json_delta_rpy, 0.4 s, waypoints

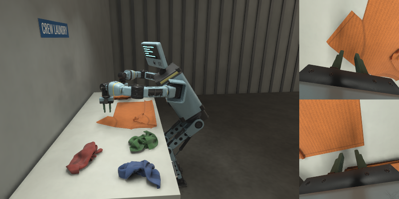R 542 -275 901, 1 0 -100, 100 2 1, 34. L 636 234 900, 0 0 -100, -100 0 0, 34. Base. Camera 350 1853 1489, -4 -95 -29, -100 5 -2

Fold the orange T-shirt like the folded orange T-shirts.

{"right": {"position": {"x": 27.7, "y": 0.1, "z": -35.1}, "grip": 0.28}, "left": {"position": {"x": 49.7, "y": 1.2, "z": -36.0}, "grip": 0.28}, "base": {"forward": 0.3, "left": 0.0, "turn_left": 0.0}}
